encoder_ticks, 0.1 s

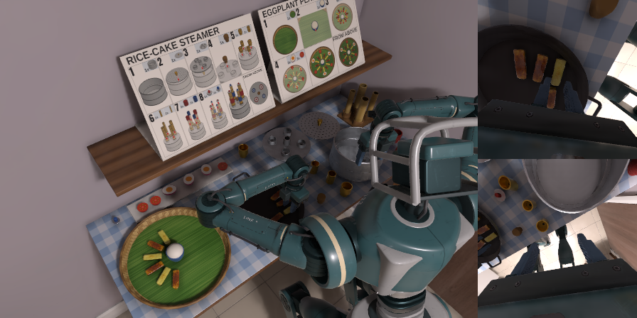R joints 117 47 -96 125 113 -91 -100, 335 -154 187, 0 0 -100, -4 -100 0, 76. L joints 83 44 -88 128 -95 91 9, 339 134 47, 0 0 -100, -96 -26 0, 27. Torso joints 264. Base. Camera -276 567 1090, 63 -24 -74, -36 -93 0
3381,2581,959,3471,3338,1007,909,76,2994,2549,1050,3500,962,3085,2147,27,264,0,0,2048

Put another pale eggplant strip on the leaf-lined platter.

3381,2582,960,3470,3339,1007,908,76,2984,2526,1046,3483,953,3077,2137,27,265,0,0,2048
